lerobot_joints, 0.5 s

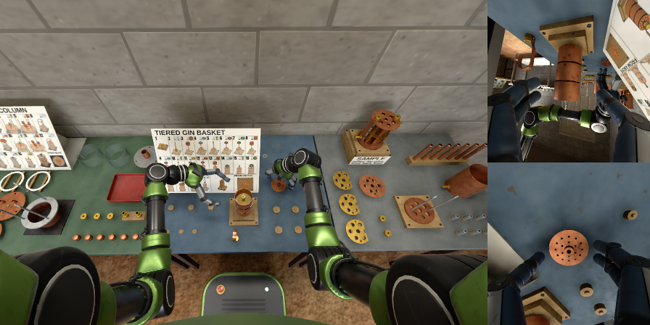R joints 0 8 83 37 -75 110, 541 -158 39, 0 -1 -100, -41 -91 1, 73, tips 0 -46 146, 12 44 147, -12 45 147. L joints 11 -1 94 66 -78 167, 450 85 151, -29 -81 -51, 94 -33 -1, 85, tips 0 52 146, 12 -50 147, -12 -50 147. Torso joints 741. Base. Head 0 58. Camera 102 0 912, 53 0 -85, 0 -100 0
{"right_j1.pos": -0.1, "right_j2.pos": 7.7, "right_j3.pos": 83.2, "right_j4.pos": 36.7, "right_j5.pos": -75.2, "right_j6.pos": 109.6, "right_grip.pos": 58, "right_thumb_x.pos": 0.0, "right_thumb_y.pos": -45.7, "right_thumb_z.pos": 145.5, "right_index_x.pos": 11.5, "right_index_y.pos": 44.4, "right_index_z.pos": 146.6, "right_middle_x.pos": -11.5, "right_middle_y.pos": 45.1, "right_middle_z.pos": 146.9, "left_j1.pos": 10.7, "left_j2.pos": -1.3, "left_j3.pos": 93.8, "left_j4.pos": 65.9, "left_j5.pos": -78.1, "left_j6.pos": 167.5, "left_grip.pos": 67, "left_thumb_x.pos": 0.0, "left_thumb_y.pos": 51.6, "left_thumb_z.pos": 146.0, "left_index_x.pos": 11.5, "left_index_y.pos": -49.9, "left_index_z.pos": 146.9, "left_middle_x.pos": -11.5, "left_middle_y.pos": -50.1, "left_middle_z.pos": 146.6, "t1.pos": 741.0, "forward.pos": 0.0, "left.pos": 0.0, "turn_left.pos": 0.0, "pan.pos": 0.0, "tilt.pos": 58.0}

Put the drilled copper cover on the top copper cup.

{"right_j1.pos": -0.2, "right_j2.pos": 8.0, "right_j3.pos": 79.8, "right_j4.pos": 37.1, "right_j5.pos": -72.4, "right_j6.pos": 108.2, "right_grip.pos": 56, "right_thumb_x.pos": 0.0, "right_thumb_y.pos": -44.1, "right_thumb_z.pos": 145.5, "right_index_x.pos": 11.5, "right_index_y.pos": 43.1, "right_index_z.pos": 146.6, "right_middle_x.pos": -11.5, "right_middle_y.pos": 43.3, "right_middle_z.pos": 146.9, "left_j1.pos": 10.7, "left_j2.pos": -1.3, "left_j3.pos": 93.8, "left_j4.pos": 65.9, "left_j5.pos": -78.1, "left_j6.pos": 167.5, "left_grip.pos": 67, "left_thumb_x.pos": 0.0, "left_thumb_y.pos": 51.9, "left_thumb_z.pos": 146.0, "left_index_x.pos": 11.5, "left_index_y.pos": -50.3, "left_index_z.pos": 146.9, "left_middle_x.pos": -11.5, "left_middle_y.pos": -50.5, "left_middle_z.pos": 146.6, "t1.pos": 741.0, "forward.pos": 0.1, "left.pos": -0.1, "turn_left.pos": 0.0, "pan.pos": -0.1, "tilt.pos": 58.0}
